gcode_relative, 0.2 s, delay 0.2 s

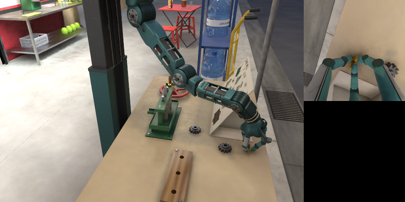R 626 -170 17, 2 7 -100, -100 -6 -2, 15, tips 0 -17 153, 12 7 152, -14 8 152. Base. Camera 517 -1069 719, -30 81 -49, 94 34 -2

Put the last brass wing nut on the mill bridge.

G91 G1 X-11.6 Y-14.5 Z12.6 A2.7 B0.5 C-0.4 S0.3
M100 (middle) 0.0 -1.0 -0.9
